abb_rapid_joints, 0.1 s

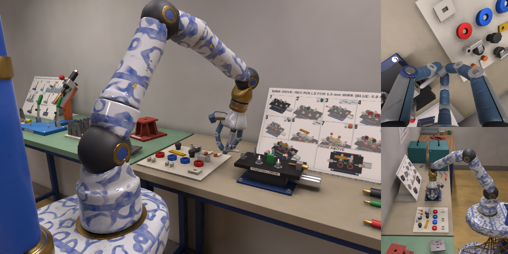R joints 1 29 -24 100 29 64 -68, 499 -86 73, -1 27 -96, 87 48 13, 10, tips 0 -14 145, 9 5 143, -12 7 145. Torso joints 502. Base. Camera -300 -450 389, 82 52 -26, 53 -85 -2
MoveAbsJ [0.8,28.7,-24.1,99.7,28.9,63.9,-67.9], vmax, fine, tool0;
g_MoveTo 10.0;
Set_thumb [0.0,-14.5,145.3];
Set_index [8.9,5.2,143.4];
Set_middle [-12.2,7.4,145.3];
Set_torso [502.0];
Set_base [0.0,0.0,0.0];

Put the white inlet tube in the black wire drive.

MoveAbsJ [1.4,29.3,-23.6,100.1,29.6,63.0,-69.2], vmax, fine, tool0;
g_MoveTo 0.0;
Set_thumb [0.0,2.5,135.3];
Set_index [-4.1,-1.8,135.4];
Set_middle [5.8,-10.6,130.3];
